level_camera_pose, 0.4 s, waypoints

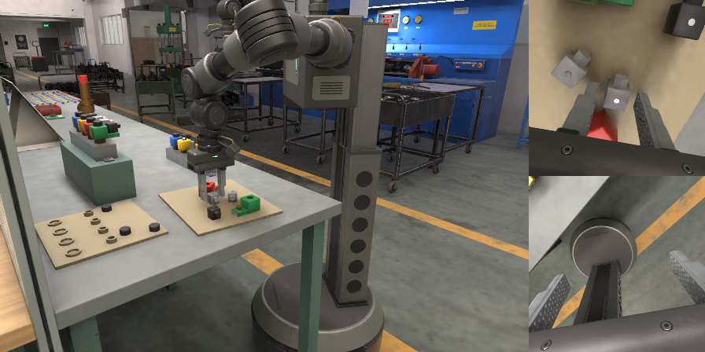R -130 90 1495, 0 100 0, -13 0 99, 110. L -135 368 905, 0 100 0, -82 0 -57, 40. Base. Camera 1253, 0 33 94, 100 0 0
R468522624500600500487500599110 L466592476500600500418500443040 B500500500

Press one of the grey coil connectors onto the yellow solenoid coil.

L466594476
